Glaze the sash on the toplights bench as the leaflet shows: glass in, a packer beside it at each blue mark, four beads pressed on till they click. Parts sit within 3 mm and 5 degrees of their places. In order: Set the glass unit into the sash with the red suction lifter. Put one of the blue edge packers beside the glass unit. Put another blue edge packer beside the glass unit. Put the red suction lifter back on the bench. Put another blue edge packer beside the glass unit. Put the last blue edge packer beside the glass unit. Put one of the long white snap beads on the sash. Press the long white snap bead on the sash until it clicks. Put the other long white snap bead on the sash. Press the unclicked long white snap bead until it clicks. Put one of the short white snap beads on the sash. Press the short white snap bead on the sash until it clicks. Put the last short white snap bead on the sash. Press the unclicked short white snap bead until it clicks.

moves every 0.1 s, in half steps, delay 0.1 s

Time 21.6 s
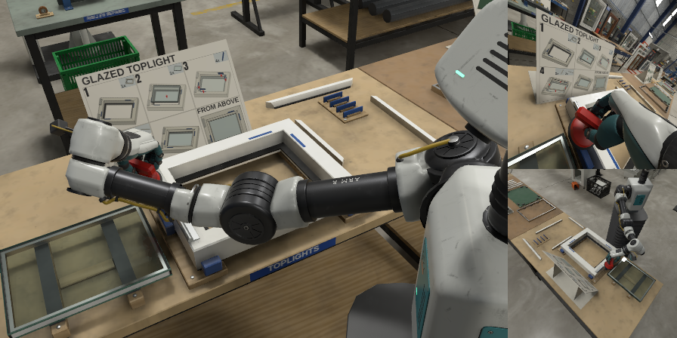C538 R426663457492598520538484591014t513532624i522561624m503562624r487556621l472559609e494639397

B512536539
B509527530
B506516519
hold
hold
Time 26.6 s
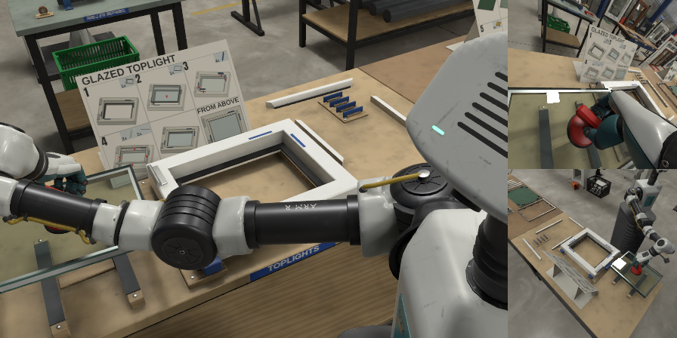C538 R401651425487599500527503596014t516534624i522562625m504563625r488556621l473559609e475625376

hold
hold
hold
R516482516500498500500
R525482537498498499500
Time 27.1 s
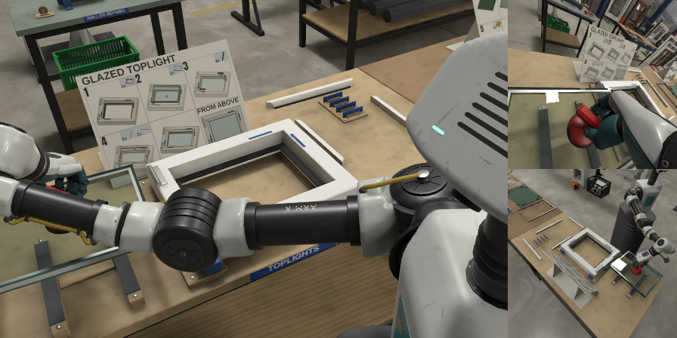C538 R401651425487599500526503596014t516534624i522562625m504563625r488556621l473559609e475626376

R539482563498498499500
R545482575498496499500t506539478l500499500
R548480582500494497500
R544480580500494497500
R542478576498496499500t504539478r500498499
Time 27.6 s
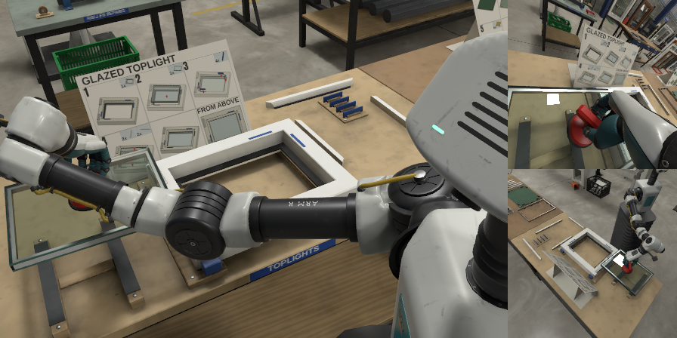C538 R410650442489599498523505597014t517534624i522562625m504563625r488556621l473558609e478631386

R543480571498496499500
R535480558
R528482544500498497500
R518484520
R509484504
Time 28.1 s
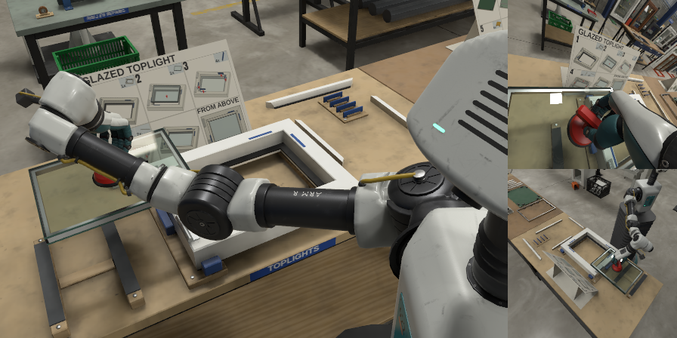C538 R417650458490599496521506598014t516534624i522562625m504563625r488556621l473558609e482632396

hold
hold
hold
B499499500
B493497500
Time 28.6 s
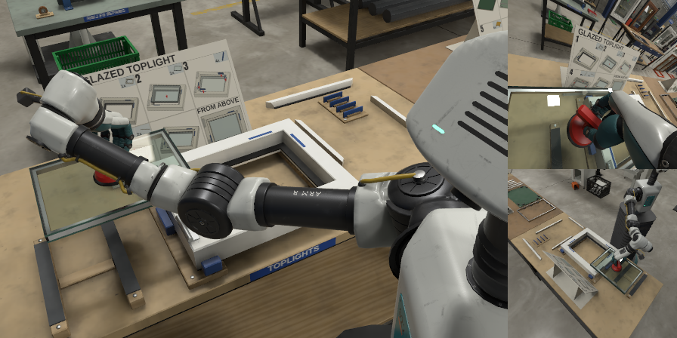C538 R417650458490599496520506598014t516534624i522562625m504563625r488556621l473558609e482631397

B485494500
B476491500
B469488500
B461484500
B456482500
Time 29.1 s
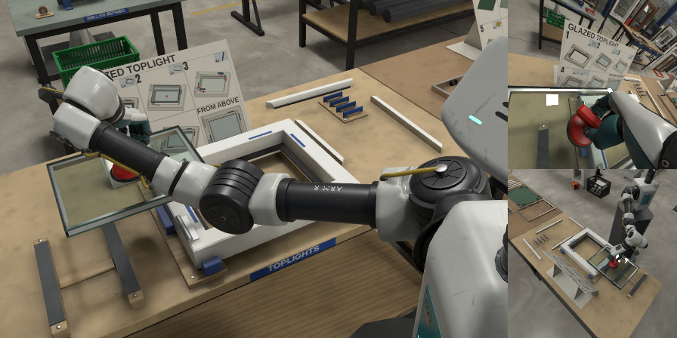C538 R428650461490599496520506598014t516534624i522562625m504563625r488557621l473558609e491632400

B450480500
B447478500
B445477500
R508482496 B445478500
B446478500
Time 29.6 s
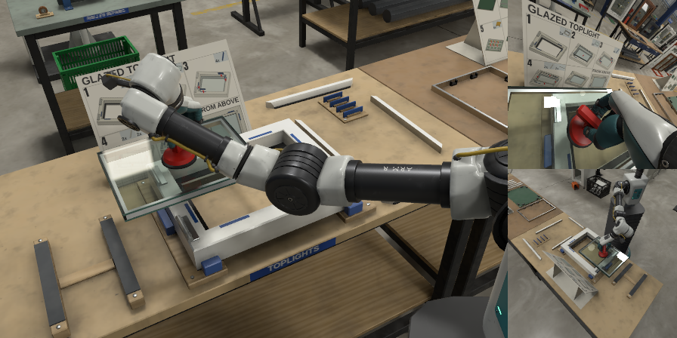C538 R456650471490599496521506598014t516534624i522562625m504563625r488557621l473558609e517632409

B448478500
B451480500
B456482500
B461485500
B468487500
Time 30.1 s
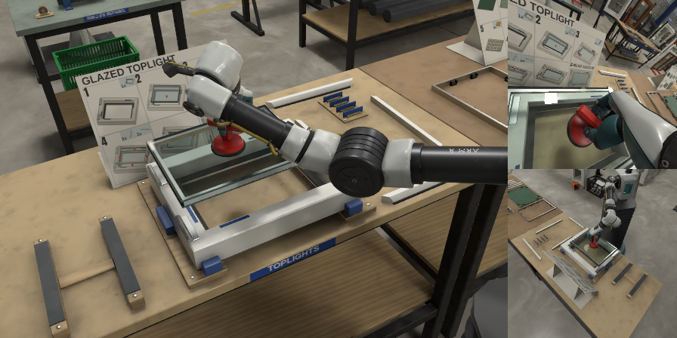C538 R482649479490599496521506598014t516534624i522562625m504563625r488557621l473558609e544631418

B476491500
B484493500
hold
hold
hold
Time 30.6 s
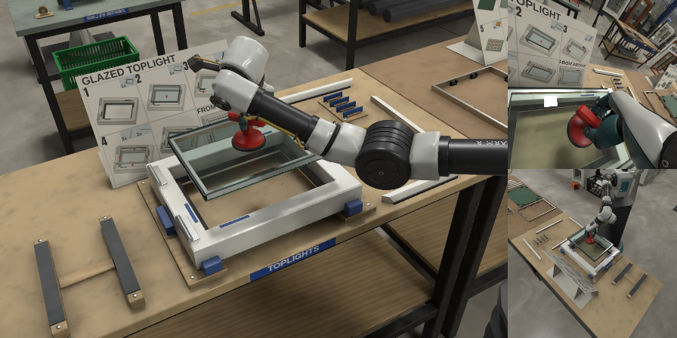C538 R491649482490599496520506598014t516534624i522562625m504563625r488556621l473558609e555631421

hold
hold
hold
hold
hold
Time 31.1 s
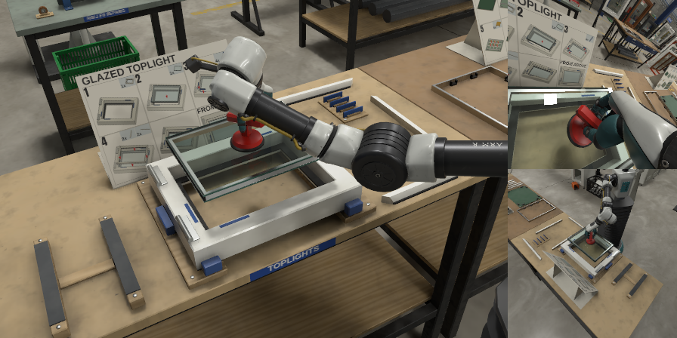C538 R491649482490599496520506598014t516534624i522562625m504563625r488557621l473558609e555632422

hold
hold
hold
hold
hold
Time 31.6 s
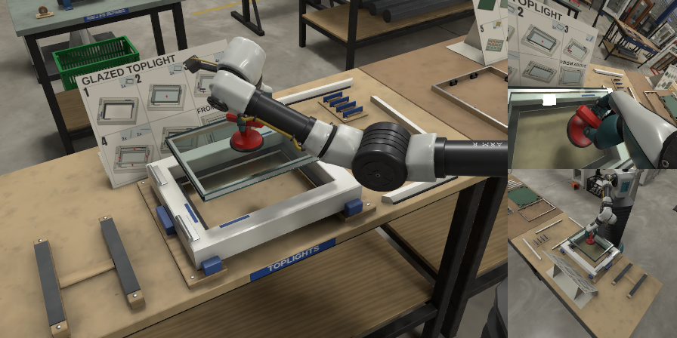C538 R490650482490599496520506598014t516534624i522562625m504563625r488557621l473558609e555632422

R505502496
R505520493498500499500
R503536492
R503536492
R505530493
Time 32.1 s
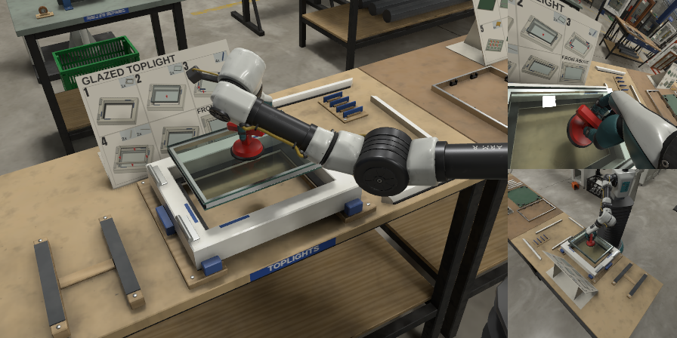C538 R490657482491599495520507598014t516534624i522562625m504563625r488557621l473558609e556634422

R506518495500500500500
R505502496
R505492496
hold
hold
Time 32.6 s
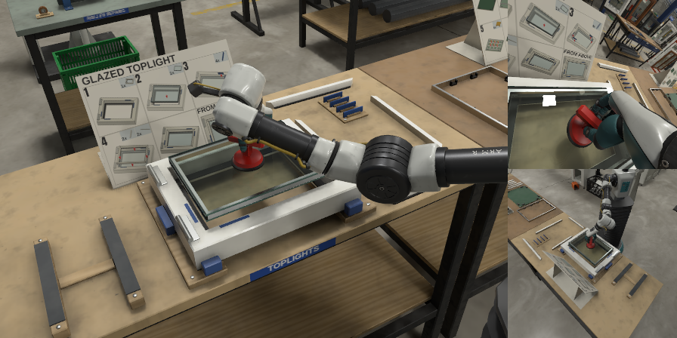C538 R490663482491599495520507598014t516534624i522562625m504563625r488557621l473558609e557639421

R505500496
R505514496
R505526496498500499500
R505524496
R505522496
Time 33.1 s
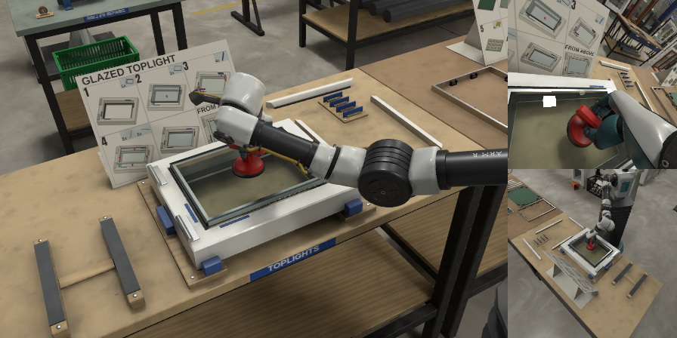C538 R490669481492599494520507598014t516534624i522562625m504563625r488557621l473558609e558641421

R505520496
R505514496
R505512496
R505508496
R505504496
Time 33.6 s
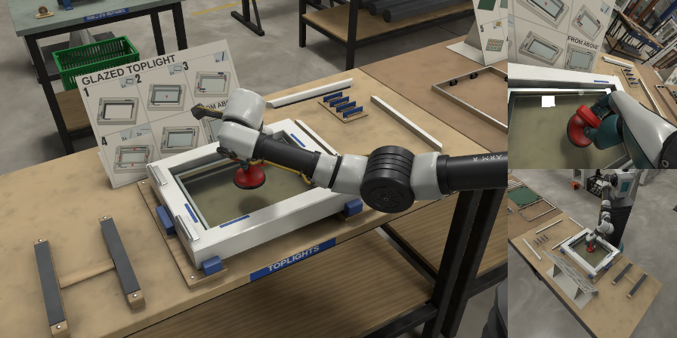C538 R490677481492599494520507598014t516534624i522562625m504563625r488557621l473558609e559644421

R505504496
R505508496
R505508496
R505518496t503530487i498485495m500491497l500501500
Rt501511497i499495499m500497499r500499500
